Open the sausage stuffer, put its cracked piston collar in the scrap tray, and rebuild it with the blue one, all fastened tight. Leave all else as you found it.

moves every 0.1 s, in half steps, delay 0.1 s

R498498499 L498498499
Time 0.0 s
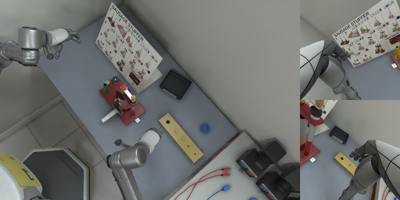C571 R516779296500600500565500576104t509490633i525612635m507613635r489613631e510774200 L423760395500600500435500424104t509510633i525388635m506387635r489387631e343769390

R498496499 L498496499
R497490500e501496506 L498492499e500496500
R497484500e501488506 L496486499e500488500
R496478499e500480503 L496478499e500482500
R497472498e500474503 L496472499e500474500
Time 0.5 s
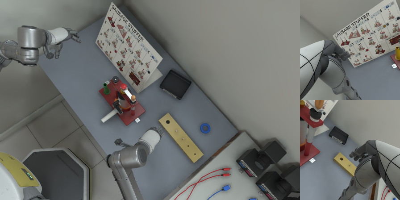C571 R516777296500600500565500576104t509490633i525612635m507613635r489613631e510771200 L423757395500600500435500424104t509510633i525388635m506387635r489387631e343767390

R498464499e499468504 L498464499e503468500
R498458499e501462506 L498458499e503462500
R497452500e502460507 L498452499e503458500
R496454499e502462507 L496454499e503460500
R498458499e501466506 L497458500e503464500
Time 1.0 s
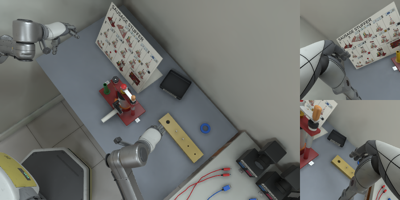C571 R516767296500600500565500576104t509490633i525612635m507613635r489613631e510763200 L423747395500600500435500424104t509510633i525388635m506387635r489387631e343758390

R498458499e501464506 L497460500e503464500
R498462499e499466504 L498462499e500466500
R496460499e500462503 L497460498e500462500
R496458499e500462503 L497460498e500462500
R498458499e501462506 L496458499e501462498
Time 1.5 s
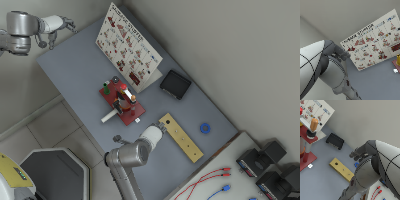C571 R516756296500600500565500576104t509490633i525612635m507613635r489613631e510753200 L423737395500600500435500424104t509510633i525388635m506387635r489387631e343748390

R498456499e501462506 L497456500e501460498
R497452500e501456506 L498452499e503456500
R496454499e500456503 L498454499e500456500
R497454498e500458503 L497454498e500456500
R498452499e501458506 L496454499e500458500
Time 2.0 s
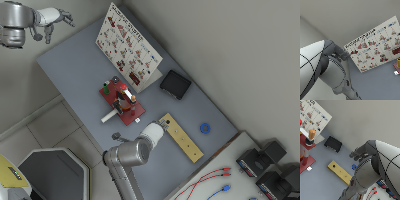C571 R516745296500600500565500576104t509490633i525612635m507613635r489613631e510741200 L423725395500600500435500424104t509510633i525388635m506387635r489387631e344736390

R498454499e501458506 L496456499e501460498
R497454500e501458506 L497454500e503458500
R496456499e501460506 L498456499e503458500
R496456499e501460506 L498458499e500460500
R497454498e501458506 L497456498e500458500
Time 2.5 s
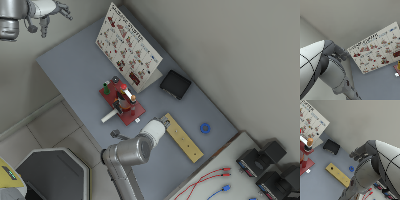C571 R516733296500600500565500576104t509490633i525612635m507613635r489613631e510730200 L423713395500600500435500424104t509510633i525388635m506387635r489387631e344725390

R498454499e501460506 L496454499e503458500
R498456499e501460506 L496456499e503460500
R497458500e501462506 L497458500e501462498
R496456499e501460506 L498456499e501458498
R496452499e500458503 L497454498e501456498
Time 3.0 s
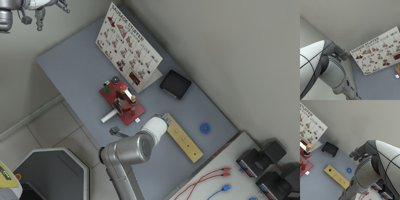C571 R516722296500600500565500576104t509490633i525612635m507613635r489613631e510718200 L423702395500600500435500424104t509510633i525388635m506387635r489387631e343714390

R497452498e500456503 L497452498e500456500
R498452499e502456504 L496452499e501456498
R498458499e501460506 L496458499e500460500
R497462500e501464506 L497462500e500464500
R496460499e501464506 L497460500e503464500
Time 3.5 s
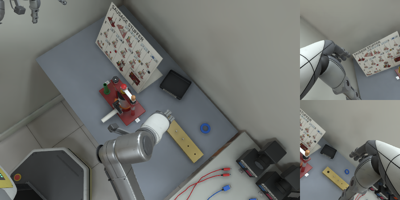C571 R516710296500600500565500576104t509490633i525612635m507613635r489613631e510706200 L423691395500600500435500424104t509510633i525388635m506387635r489387631e343702390

R496460499e501464506 L497460498e503464500
R497460498e501466506 L497460498e503464500
R497462498e501468506 L496464499e500466500
R498462499e501468506 L496464499e501466498
R497458500e501462506 L496460499e501462498
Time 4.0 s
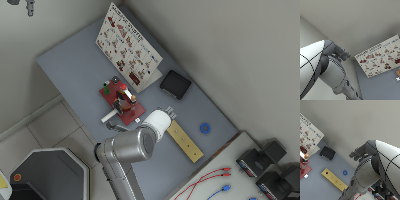C571 R516700295500600500565500576104t509490633i525612635m507613635r489613631e510697200 L423681395500600500435500424104t509510633i525388635m506387635r489387631e343692390

R496454499e501458506 L498454499e503456500
R496456499e501458506 L498456499e503458500
R497456498e501460506 L497456498e503460500
R498458499e501462506 L496460499e500462500
R498464499e500466503 L496464499e500466500
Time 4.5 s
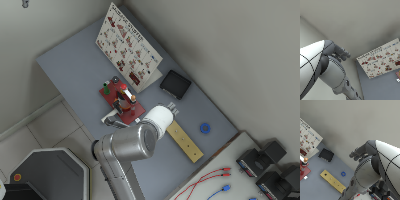C571 R516689296500600500565500576104t509490633i525612635m507613635r489613631e510686200 L423670395500600500435500424104t509510633i525388635m506387635r489387631e343681390

R496472499e500472503 L496472499e498472499
R496478499e500480503 L496478499e498478499
R496484499e500488503 L497486500
L498494499
hold
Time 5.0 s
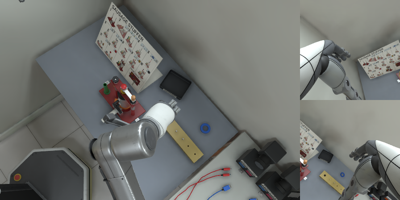C571 R516684296500600500565500576104t509490633i525612635m507613635r489613631e509678200 L423664395500600500435500424104t509510633i525388635m506387635r489387631e343674390

hold
L496496499
hold
hold
B503494500
B508483500
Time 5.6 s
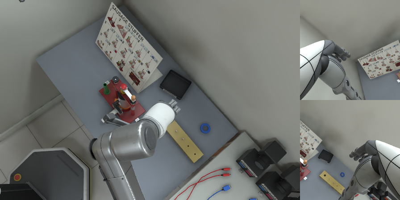C571 R516684296500600500565500576104t509490633i525612635m507613635r489613631e509678200 L423664395500600500435500424104t509510633i525388635m506387635r489387631e343674390

B514470500
B519459500
B523450500
B526445500
B527444500
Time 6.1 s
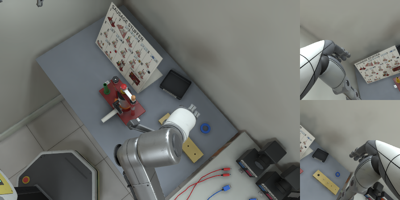C571 R534684291500600500565500576104t509490633i525612635m507613635r489613631e527678195 L441664391500600500435500424104t509510633i525388635m506387635r489387631e361674385

B525447500
B522452500
B518460500
B513472500
B508485500
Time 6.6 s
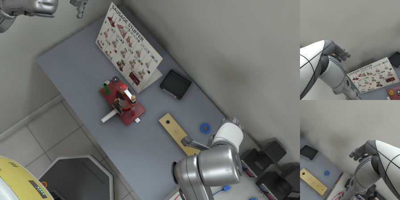C571 R563684283500600500565500576104t509490633i525612635m507613635r489613631e556678187 L470664383500600500435500424104t509510633i525388635m506387635r489387631e389674377

hold
hold
hold
hold
hold
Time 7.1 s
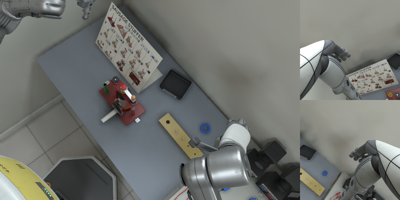C571 R565683283500600500565500576104t509490633i525612635m507613635r489613631e560678186 L472664382500600500435500424104t509510633i525388635m506387635r489387631e393674377

hold
hold
hold
hold
hold
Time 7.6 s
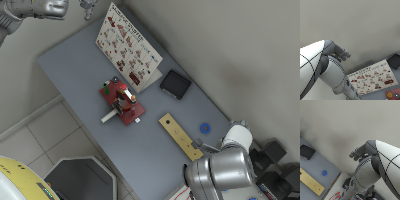C571 R567684282500600500565500576104t509490633i525612635m507613635r489613631e560678186 L474664382500600500435500424104t509510633i525388635m506387635r489387631e393674376

E502502
E513517
E532542
E547562
E548563
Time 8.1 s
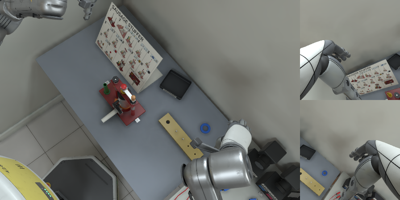C571 R567684282500600500565500576104t509490633i525612635m507613635r489613631e560678186 L474664382500600500435500424104t509510633i525388635m506387635r489387631e393674376

E533544
hold
hold
hold
hold
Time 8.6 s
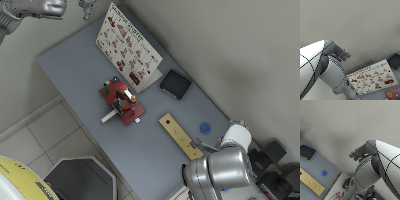C571 R566684282500600500565500576104t509490633i525612635m507613635r489613631e560678186 L474664382500600500435500424104t509510633i525388635m506387635r489387631e393674376

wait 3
Ri498500500m499491500r500498500
Ri496500500m498468493r499474500
Ri493500500m499444471r499442481
Ri493500499m501448453r500437454
Rm502469454r501460446
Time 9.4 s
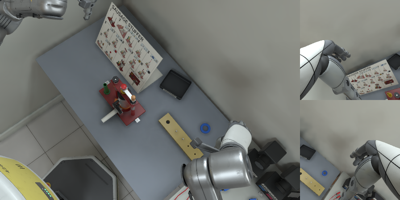C571 R567684282500600500565500576083t509490633i519611635m505566618r487569623e560678186 L474664382500600500435500424104t509510633i525388635m506387635r489387631e393674376

Rr502486463
hold
Rm500499497r501499493
Rr500501495
Lr500503500
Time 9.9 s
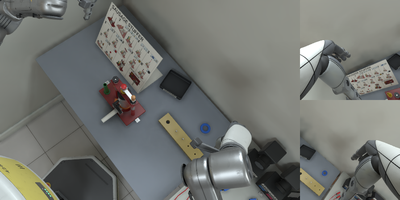C571 R567684282500600500565500576071t509490633i516608636m507547581r490542575e560678186 L474664382500600500435500424104t509510633i525388635m506387635r489387631e393674376

Lr499526500
Li501500500r499558482
Lr500563454
Lr501540446
Lr502514462
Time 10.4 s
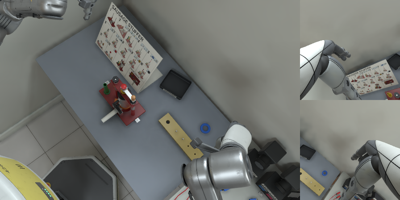C571 R567684282500600500565500576071t509490633i516608636m507547580r489544571e560678186 L474664382500600500435500424104t509510633i526388635m506387635r488444613e393674376

hold
Lr501501493
R496500501t501504501i500501500 L497502497t501496501i500503501m500502500r500499495
R487508506501500502500t501507501i500498500 L499512493500502500500t501493501i500506501m500506500r500499497e488500502
R476518515504500505500 L500528487500504500500t502490500i500509500m500509500e470496505
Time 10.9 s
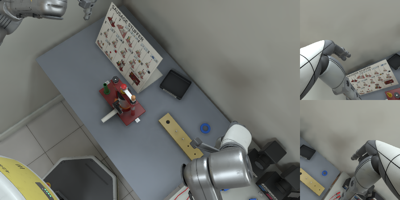C571 R566684282500600500565500576070t509491633i516608636m507547580r489544571e560678186 L474664382500600500435500424104t509509633i526388635m506388635r490457572e393674376

R462530527506500508500t501504500i500497500 L502548480500508500500t502490500i500510500m500510500e456494506
R449542538508500509500t501503500i500496500 L505566475500510500500t502490500i500509499m500511500e450496506
R441554548510500512500t501503500 L507578471499512498500t502490500i500510500m500511500e449494504
R436558552512500514500t501504500i500497500 L507580468499512498500t502490500i500510500m500511500e457506502
R432560553513500512500i500497500 L506582466499512498500t502489500i500511500m500511500
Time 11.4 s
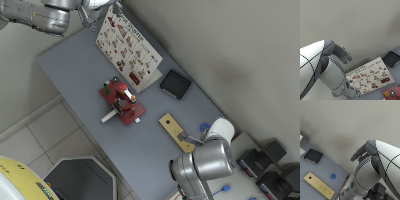C571 R555695292491599507565501576059t510500634i516602636m507547580r489544571e559690194 L476681376499600500429500430071t512492634i526405635m506405635r490457571e380672378

R432562553513500512500t501504500i500497500 L508584467499512498500t502490500i500511500m500511500
R435562553512500514500t501504500i500497500 L508584467499514498500t502490500i500511500m500511500
R435562553512500514500i500497500 L508582467500514500500t500499500i500501500m500503500
R432562553512500514500t501504500i500497500 L507582465500512500500t501488498i499507499m500506498r500500498
R432562550512500514500t501504500i500497500 L508582467500512500500t500501500i500502500m500502500r499500500
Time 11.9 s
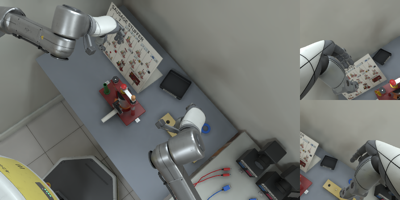C571 R539710306480597516565500576051t511505634i516598636m507547580r489544571e555704203 L478701368500600500422500438045t514480634i526419636m506419635r490457571e379683377

R433560551513500512500t501504500i500497500 L508582467500512500500t500498500i500505500m500504500
R433562551514500514500t501504500i500497500 L509582464499512498500t500498500i500501500m500501500r500500501e502568480
R435562553513500515500t501504500i500497500 L508582467499512498500t502477495i499510498m500509497r500500498e500568479
R433562551512500514500t501504500i500497500 L508582467502512499500t500501500i500501500m500501500r501500500
R433562551513500512500i500497500 L508582467502514499500t499500501i500501500m500500501
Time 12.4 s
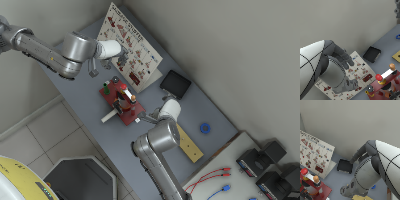C571 R521727321468591527565501576043t512511634i516593636m507547580r489544571e545723212 L481723359500600500416500447031t515471633i525424635m506424634r489457571e378700372

R435560550513500512500t501503500i500497500 L508580467500514500500t498511503i501495501m500496502r500500501
R440556546510502512500i500497500 L508578467500512500500
R448550541509502511500t501503500i500496500 L508570469499510498500
R464536528509500508500i500496500 L505554478499508498500t500501500
R476522518507500505500i500496499 L503534485
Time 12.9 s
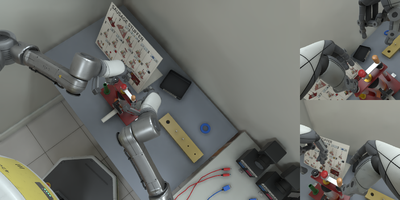C571 R504742334458584535565501576037t513515634i516588636m507547580r489544571e530739220 L484745351500600500410500457036t514475634i526423635m506423635r489457571e378713367

R490510506t500501500i500495499 L502516490
Rt500502500i500495500
Ri500496500
Rt501503500i500496500
Rt501503500i500495500
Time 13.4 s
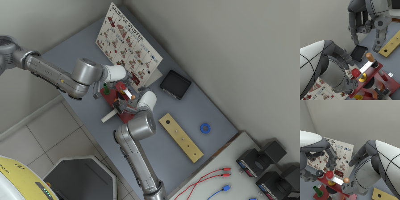C571 R501745337457582537565500576031t513517634i517581635m507547580r489544571e527742220 L484750349500600500409500458036t514475634i526423635m506423635r489457571e378716365

Rt501504500
R497496497t501504500i500496500 L497496497
Rt501504500i500496500
Rt501504500i500496500
R499498496i499496500
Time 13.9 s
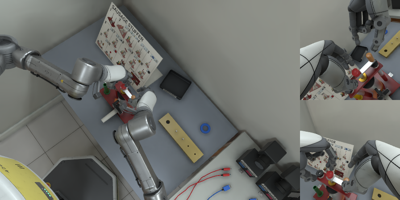C571 R501745337457582537565500576023t514522634i517576635m507547580r489544571e527742220 L484749349500600500409500458036t514475634i526423635m506423635r489457571e378716365

Rt500504500i499495500
Ri500495500
R499498498t500504500i500495500
Rt501504500i501495500
Ri500495500
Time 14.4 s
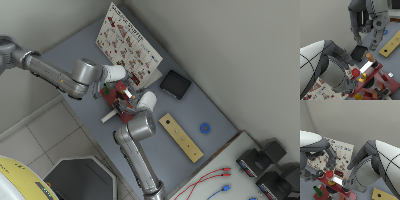C571 R501745337457582537565500576014t515527634i517569636m507547580r489544571e527742220 L484749349500600500409500458036t514475634i526423635m506423635r489457571e378716365

Rt501504500i501495500
Rt500504500i500495500
Ri500496500
Rt501504500i500497500
Rt500504500
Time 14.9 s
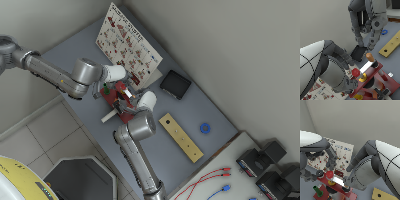C571 R501745337457582537565500576005t516533634i517562636m507547580r489544571e527742220 L484749349500600500409500458036t514475634i526423635m506423635r489457571e378716365

hold
Rt501504501
R499500498t501504500
R497510500t500501499i500498499 L507508502
R494520502t500502500i500500499 L515518508
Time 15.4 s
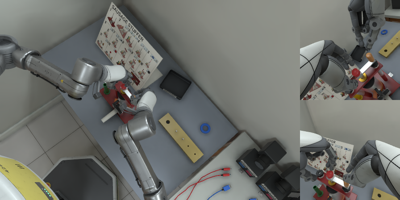C571 R501745337457582537565500576000t517539635i517560636m507547580r489544571e527742220 L484749349500600500409500458036t514475634i526423635m506423635r489457571e378716365

R491530505i500501500 L518530511
R491534505i500501501 L518536511502502499500
R494532502 L511536507
R496522501e496504495 L503530500
R499512498 L497518497
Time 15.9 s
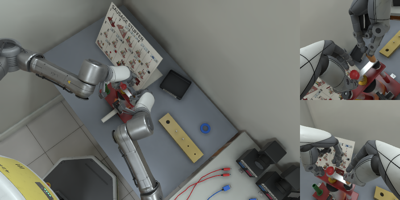C571 R500753338457582537565500576000t517540635i517560636m507547580r489544571e523745219 L489757352500600500409500459036t514475634i526423635m506423635r489457571e380719363

hold
hold
Lt500498500i500501500m500501500
Lt501494500i500504500m500505500
Li500505500
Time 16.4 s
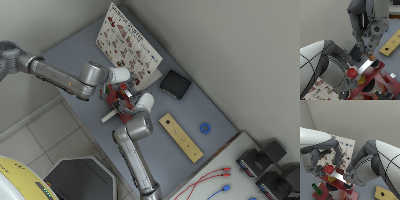C571 R500754338457582537565500576000t517540635i518560636m507547580r489544571e523745218 L488760352501600500409501459035t514474634i526423635m506423635r489457571e379721362

R497498497 Lt501495500i500505500m500505500
Lt501496500i500505500m500505500
Lt501496500i500505500m500505500
Lt501496500i500505500m500505500
Lt500501500i500505500m500505500
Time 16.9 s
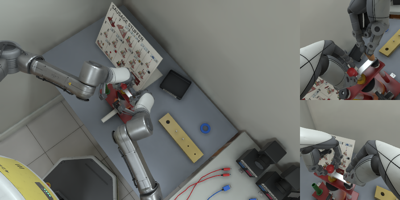C571 R500754338457582537565500576000t517540635i518560636m507547580r489544571e523745218 L488760352501600500409501459020t516468635i526431635m506432635r489457571e379721362

Lt500494498i499502499m500502499
Lt502480493i498508497m500507496r500500498
Lt504466487i498513495m500512494r500500497
Lt504464485i498516494m499515493r500500497
Lt504467486i497517494m499516493r500500497
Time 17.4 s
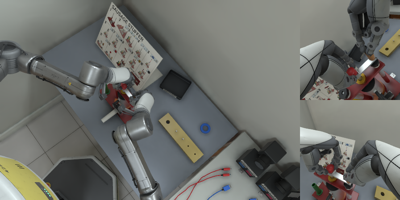C571 R499754338457582537565500576000t517540635i518560636m507547580r489544571e523745218 L488760352500600500409500459015t516464633i526433635m507433635r489457569e379721362

L502492499t503467485m499516492r500500497
L502484499t503468485r500500497
L499480498t503468485r500499497e506482510
L499478498t503468486i497518493r500499497e506482510
L500472497t503469486r500499497
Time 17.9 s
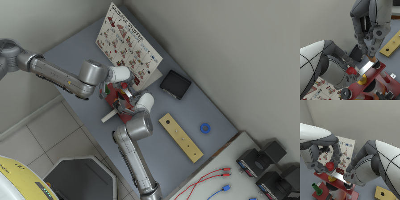C571 R500754338457582537565500576000t517540635i518560636m507547580r489544571e523745218 L488757352500600500409501459014t516463633i525433635m505434634r489456564e379719363

L499468496t503469486r500499497
L499464498t502468486
L499464498t502468486r500499499
L499476498t502468486r500498499
Lt502468486
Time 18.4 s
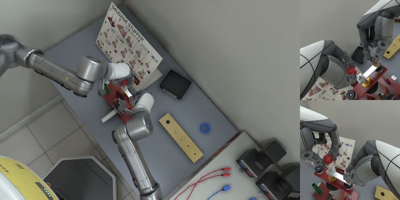C571 R500754338457582537565500576000t517540635i518560636m507547580r489544571e523745218 L489749352501600500409501459014t516463634i525433635m505434634r489455561e380715366

Lt502468486
Lt502468486
Lt501471487i498516494m501514494
R500488497 Lt500477491i499513496m501511496
R502478496499498498500i500501500 Lt499481493i499511496m501509496
R509478489495494491500t499496500i499504500 Lt498484495i499510497m501508497
R517486480490488482500t499493500i499508500 L499496496t498486495
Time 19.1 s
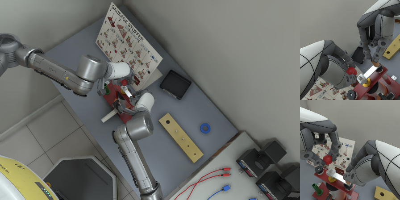C571 R500752338457582537565500576000t517540635i518560636m507547580r489544571e524744219 L488749352501600500409501459015t516464634i526433635m506433635r489453560e381714366

R525494474486486478500t499490500i499510500 L497490487t498486495i499508497m500507497
R526498472485484476500t498489500i499511500 L494480474t498487496i499507498
R528500471484484475500t498490500i499511500 L487468451t498487496m500506497
R527500469485482473500 L482464429t497488496i498506498m500505498
R527498469485482473500 L478472409t497488496
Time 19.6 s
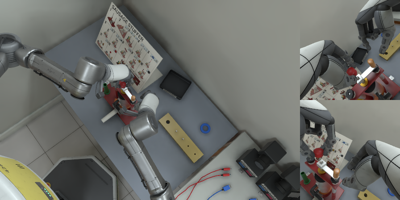C571 R507752332470593522554498584016t515528635i516573636m507547580r489544571e534735219 L487745347501600500409501459016t516465634i526433635m506434635r489453560e382714366

R525500471484484475500 L476486394t497488496
R526500472484484475500 L475506393t497488497e536530477
R525502474484484475500 L477526402t497489497
R520500478486486478500 L482554423t497489497
R514500480490488482500 L486578446t497488496i499505498
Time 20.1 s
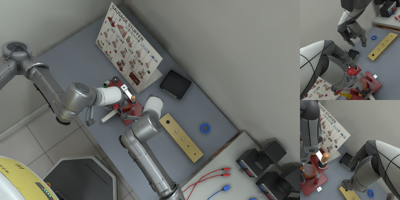C571 R515752324492600505540499592022t514524635i516577636m507547580r489544571e543725218 L481744322501600501409501459016t516466634i525433635m506433635r489453560e389721361

R508498488494492490500 L490598469t497488496
R502500496497498497500 L493606485t497489497e464542470
Re503494503 L495610494t497489497i499506499e464534473
L496610495t497489497e467534470
L496612493t497489497e470536468
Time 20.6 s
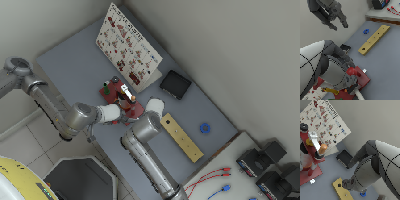C571 R518753321500600500535500594022t514524635i516577636m507547580r489544571e545722218 L479769314500600500409500459016t516465634i526433635m506433635r489453560e383734351

L496612493t497489497e476534465
L498610494t497489497e480532464
L496610495t497489497e485532463
L496610495t497489497e489532462
L498610494t497489497e493530461
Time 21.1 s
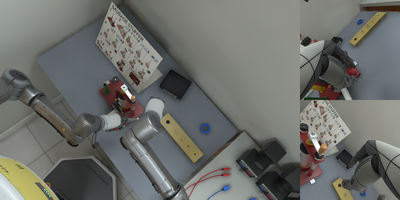C571 R518753321500600500535500594022t514524635i516577636m507547580r489544571e545722218 L479799312500600500409500459016t516466634i526433635m506433635r489453560e377743342

L496604495t497489496e499528462
L496592495t497489496e503526463
L499574498t496489497
L499556498t496489497
L498536501t496489497
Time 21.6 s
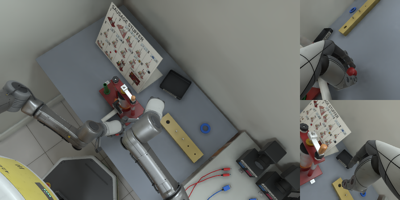C571 R518753321500600500535500594022t514524635i516577636m507547580r489544571e545722218 L479825311500600500409500459016t516465634i526433635m506433635r489453560e376751332

L498522501t497491498i499504499m500504499
L498510501t499497499i500502499m500501499
Lt500501500i500499500m500499500
hold
Lt500501500i500499500m500499500
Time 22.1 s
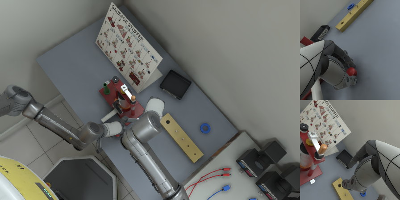C571 R518753321500600500535500594022t514524635i516577636m507547580r489544571e545722218 L479831311500600500409500459018t516467634i526432635m506433635r489453560e377752329

Li500499500m500499500
Lt500502500i500497500m500497500
Lt499506500i500493500m500492500r500501503
Lt499508500i500492500m500492500r500501505
Lt499506500i500495500r500501506
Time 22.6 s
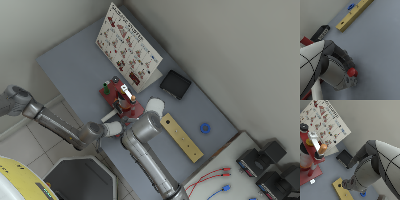C571 R518753321500600500535500594022t514524635i516577636m507547580r489544571e545722218 L479831311500600500409500459025t515469634i526428635m506429635r489453561e377752329

Lr500501506
Lr500501505
Lr500502504
Lr500502503
L499496498
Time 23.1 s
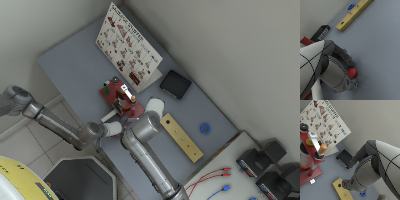C571 R518753321500600500535500594022t514524635i516577636m507547580r489544571e545722218 L479831311500600500409500459036t514475634i526423635m506423635r489455569e377752329

L499494498
L499494498
hold
hold
hold
